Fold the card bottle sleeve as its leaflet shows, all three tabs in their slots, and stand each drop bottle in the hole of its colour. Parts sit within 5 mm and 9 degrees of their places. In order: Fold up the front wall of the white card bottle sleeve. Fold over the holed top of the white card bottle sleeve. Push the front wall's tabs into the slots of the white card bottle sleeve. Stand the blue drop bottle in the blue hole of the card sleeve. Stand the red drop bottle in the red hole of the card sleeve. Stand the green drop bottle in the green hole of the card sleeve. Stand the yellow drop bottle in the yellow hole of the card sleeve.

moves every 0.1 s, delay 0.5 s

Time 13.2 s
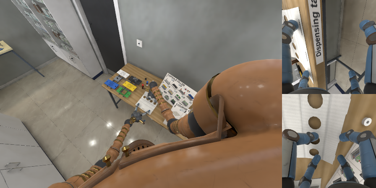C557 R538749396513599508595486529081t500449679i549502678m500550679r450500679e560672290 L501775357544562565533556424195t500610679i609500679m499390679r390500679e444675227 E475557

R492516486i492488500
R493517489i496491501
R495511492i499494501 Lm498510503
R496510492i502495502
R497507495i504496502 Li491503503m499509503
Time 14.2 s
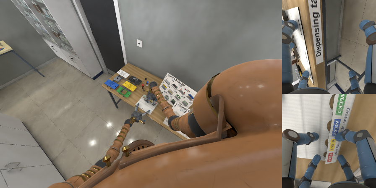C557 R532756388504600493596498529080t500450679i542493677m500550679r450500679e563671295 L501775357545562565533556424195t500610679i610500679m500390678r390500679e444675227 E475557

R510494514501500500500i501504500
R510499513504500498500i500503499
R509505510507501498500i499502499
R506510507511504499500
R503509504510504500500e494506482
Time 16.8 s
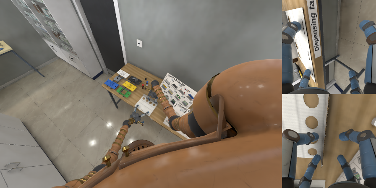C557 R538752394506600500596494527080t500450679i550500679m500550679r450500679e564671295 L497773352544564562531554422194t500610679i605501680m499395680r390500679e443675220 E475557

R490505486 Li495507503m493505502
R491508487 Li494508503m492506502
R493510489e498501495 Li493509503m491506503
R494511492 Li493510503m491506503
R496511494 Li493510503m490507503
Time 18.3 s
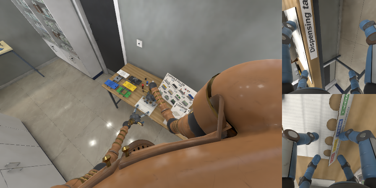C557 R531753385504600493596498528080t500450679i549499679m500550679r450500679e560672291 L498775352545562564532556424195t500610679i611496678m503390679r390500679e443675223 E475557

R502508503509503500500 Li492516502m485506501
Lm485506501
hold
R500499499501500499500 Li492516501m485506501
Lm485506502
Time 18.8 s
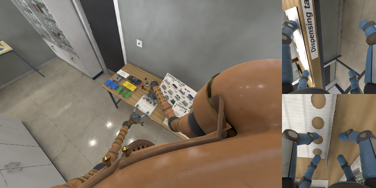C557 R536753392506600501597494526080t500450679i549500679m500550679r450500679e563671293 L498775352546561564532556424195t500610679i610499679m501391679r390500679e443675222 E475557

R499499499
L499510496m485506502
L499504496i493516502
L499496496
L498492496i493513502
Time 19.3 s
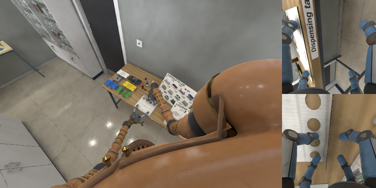C557 R537755393506600506597492523080t500450679i549500679m500550679r450500679e559673288 L498775353546561564532556424195t500610679i609499679m500391678r390500679e443675223 E475557

L498489496i494511501m490506501
L495490492499501501500m498503501
L491493488500502501500i499502500m504500500
L491501489i504490499m509496499
L495507494i506487499m511495499
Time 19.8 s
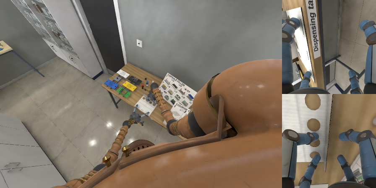C557 R537755392506600507597492523080t500450679i549500679m500550679r450500679e559673288 L498773352545563563532555423195t500610679i608509679m491392679r390500679e443675221 E475557

R500500500 L498511498i505489499m510496499
R501500501 L499512499i503492499
R503499502 L501508501
R504499503 L504504503i499496501
R505499504500501500500 L507502508
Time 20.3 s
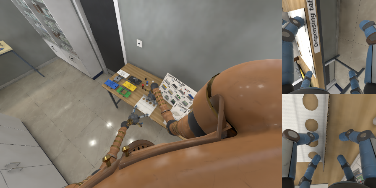C557 R537754392506600507597492523080t500450679i549500679m500550679r450500679e559673288 L494771348545564562530555422195t500610679i605511680m492394680r390500679e442675215 E475557

R506499506500502500500 L510501512499500500500i496499502
R506499506 L511501513
R505499504 L510501512i495500502m499503501
R503499502 L507501509i495501502m499504502
R501499500 L504502505i494501502m499505502
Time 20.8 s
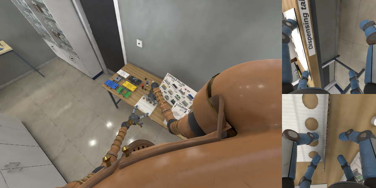C557 R538755394506600507597492523080t500450679i549500679m500550679r450500679e560672289 L495775349546564562530555422195t500610679i613499677m501388678r390500679e442675218 E475557

R500499499 L502505502i494502502
L501509500m499506502
L500510498i493502503m498507502
Li491503504
Li489505504m496510504
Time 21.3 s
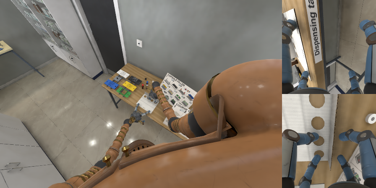C557 R541755397506600506597492522080t500450679i549500679m500550679r450500679e563671292 L500775356546563562530555422195t500610679i612499678m500387678r390500679e444675226 E475557

L500506498i488506504m495511504
Li487506505m495512505
R496493495496497500500 Li487507505m494513505
R490487491492494499500e511494517 Li486507505m494514505
R488489489491495501500e510493518 Li485507505m494514505
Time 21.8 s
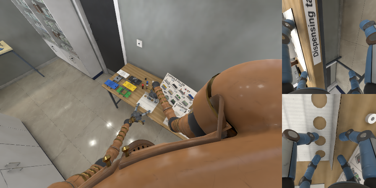C557 R541755397506600506597492522080t500450679i549500679m500550679r450500679e563671293 L501776357547562563531555423195t500610679i615497677m503385676r390500679e444674229 E475557

R490494488491499503500e505495513 Li485507505m494515505
R490499486494500503500 Li485507505m493515505
R490504485 Li484507505
R490508486i498497500 Lm493516505
R492511489i498496500 Li483507506m493516506
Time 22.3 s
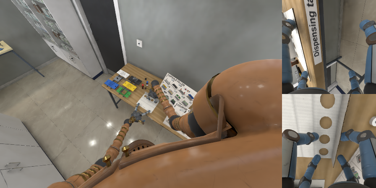C557 R538752395507600500596493528080t500450679i549501679m500550679r450500679e565670296 L501776357547562563531556423195t500610679i613498677m502387677r390500679e444674229 E475557

R494511492i497495500
R496510494 Li483507506m494516506
R498507497i498496500 Lm494517505
R499504497499500500500 Li482507505
R502496501
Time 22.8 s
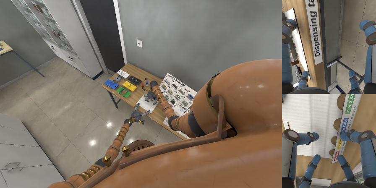C557 R533753388504600493596498528080t500450679i551503679m500550679r450500679e563671295 L501775357547561564531556423195t500610679i612499678m500388678r390500679e444674229 E475557

R506487507
R509485513 Li482507505m494517505
R511489514i501500501 Li481506506
R511495513501500499500
R509500512504500498500i501501501
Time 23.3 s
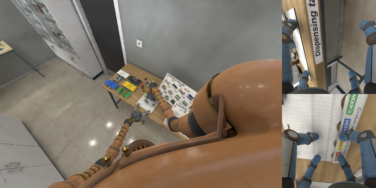C557 R532756387503600493596499528080t500450679i550500678m500550679r450500679e562671293 L501775358547561564531556423195t500610679i611500678m500389679r390500679e444674229 E475557

R507506509509502498500i501502500e500503492 Li480506506
R505511506512504499500e493507480 Lm494518505
R502508503509504500500
Li480506506
Li480506506m494518505
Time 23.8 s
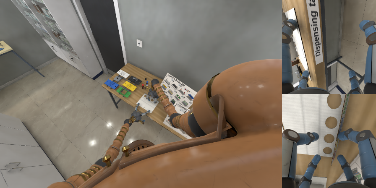C557 R537751394505600494596497528080t500450679i549498679m500550679r450500679e565669299 L501775357547561564531556423195t500610679i611500678m500389679r390500679e444674229 E475557

Li479506506
hold
R500500499496499501500 Li479505506
R500501499491498502500
R500501501489498502500
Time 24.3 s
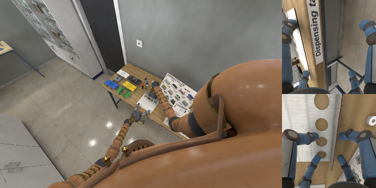C557 R539755397506600506597493523080t500450679i550499679m500550679r450500679e564671293 L501775358547561564531556423195t500610679i611500679m500390679r390500679e444674229 E475557

R500501500489499503500 Li478505506
R499501498493499503500
R497503496
R496503494
R496501494 Lm495518505
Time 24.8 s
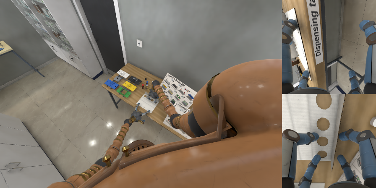C557 R539755397504600498597497525080t500450679i550499679m500550679r450500679e566669298 L501775358547561564531556423195t500610679i611500679m500390679r390500679e444674229 E475557

R496500495
R496500495
R497499496i498498499 Li478504506
R498497497i497497499
R499495498i496496499
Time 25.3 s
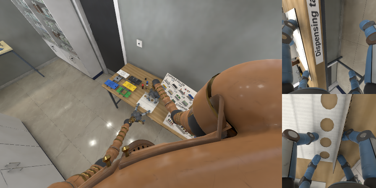C557 R538757395501599489596501526080t500450679i551500679m500550679r450500679e568667305 L501775357547561564531556423195t500610679i610500679m499390679r390500679e444674229 E475557

R499494498i496495499 Lm496519505
R499492497i495495499 Li477504506
R498491497i495495499
R498491497i495495499
R497489496i494494499
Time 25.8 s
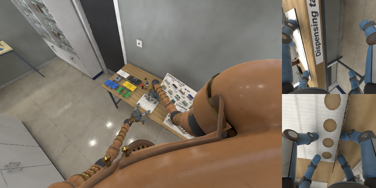C557 R537756394501599490597501526080t500450679i552503679m500550679r450500679e567668303 L501775357547561564531556423195t500610679i610500679m499390679r390500679e444674229 E475557

R496485494
R495482493e502501498
R494481491i493494498
R492481489i493493498 Lm497519505
R489481486
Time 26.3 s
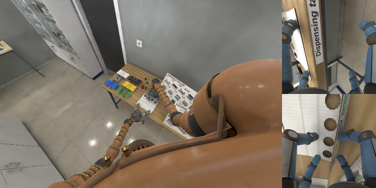C557 R537752393501599490597501526080t500450679i552502679m500550679r450500679e567668302 L501775357547561564531556423195t500610679i610500679m499390679r390500679e444674229 E475557

R488482483i493493498
R490488486i492493498
R494497492 Lm497519506
R502508502i492493499
R508516511i493492499
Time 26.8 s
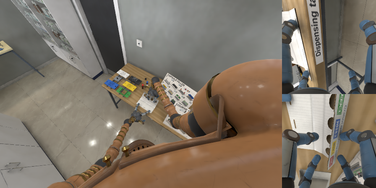C557 R534742390501600491597501526080t500450679i551501679m500550679r450500679e566669298 L501775357547561564531556423195t500610679i610500679m499390679r390500679e444674228 E475557

R511521514i493492499
R510521512 Li477504506
R508518510 Lm497520506
R506514508i495496499
R504507505
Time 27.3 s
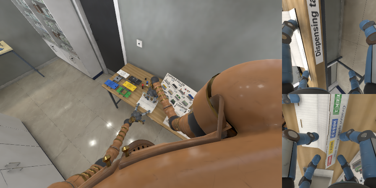C557 R533739388501600491597501525080t500450679i550501678m500550679r450500679e564671295 L501775358547561564531556423195t500610679i610500679m500390679r390500679e444674229 E475557

Ri499499500
Li476503506m497520506
R500500499i502500500
Ri503501501
Ri504505501
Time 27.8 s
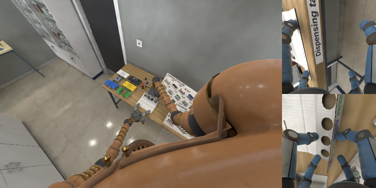C557 R538749395501599489597501526080t500450679i545495678m500550679r450500679e568667303 L501775357547561564531556423195t500610679i610500679m500390679r390500679e444674229 E475557

hold
Ri502504500 Lm498520506
Ri502502500
Ri501501500
R500503499e504498504 Lm498521506
R500507499 Li476504506
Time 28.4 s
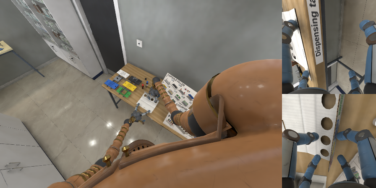C557 R538749395501599489596502526080t500450679i547496679m500550679r450500679e568667304 L501775357547561564531556423195t500610679i610500679m500390679r390500679e444674229 E475557

R499506498
R496502496500500500500
R496496495
R496491495
R497489495
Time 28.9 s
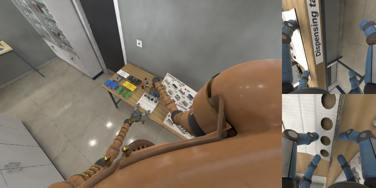C557 R538750395502599489596501526080t500450679i549500679m500550679r450500679e569667304 L501775357547561564531556423195t500610679i610500679m500390679r390500679e444675229 E475557

R497488494
R495487493
R493485491
R491484488i499498500
R490484485
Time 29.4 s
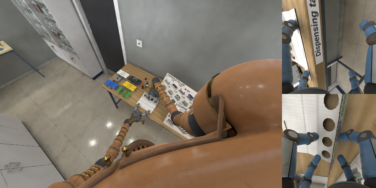C557 R537749393502599489596501526080t500450679i550501679m500550679r450500679e568668302 L501775357547561564531556423195t500610679i610500679m500390679r390500679e444674229 E475557

R488486484
R487489483i497496499 Lm497522505
R491494487i496494499
R495499493i495493499
Ri494492499
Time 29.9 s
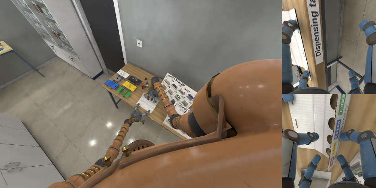C557 R533741389501599490597501526080t500450679i552502679m500550679r450500679e565670298 L501775357547561564531556423195t500610679i610500679m500390679r390500679e444674229 E475557

Ri493491499 Li476503506m498521506
hold
R497502496i493490499
R497502495i493490499
R496503494i493489499
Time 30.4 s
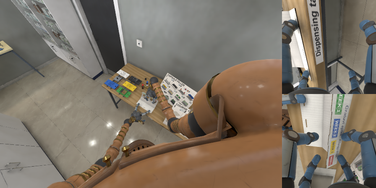C557 R530736384502600491597501526080t500450679i553504679m500550679r450500679e561672292 L501775358547561564531556423195t500610679i610500679m500391678r390500679e444674229 E475557

R495503494i493490500
R495502493i493490500
R494502491
R494503491i494490500 Lm498521507
R494504492
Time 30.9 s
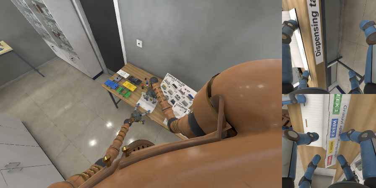C557 R530736384502600491597501525080t500450679i551502678m500550679r450500679e561672291 L501775357547561564531556423195t500610679i610500679m500390678r390500679e444674229 E475557

R496503494
Ri499496500
Ri501496500
Ri502497500
Ri503498501r500501499 Lm498521506
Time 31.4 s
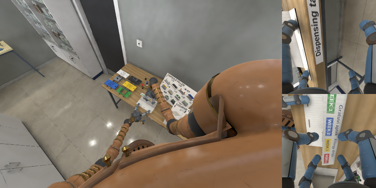C557 R528735382501600491597501525080t500450679i546496678m500550679r450500679e559673289 L501775358547561564531556423195t500610679i610500679m500390679r390500679e444674229 E475557

Ri504499501
Ri504500501
R499501498i505500501 Lm498521505
R498500497i504501501
R496499495499499499500i504502501 Lm497521505
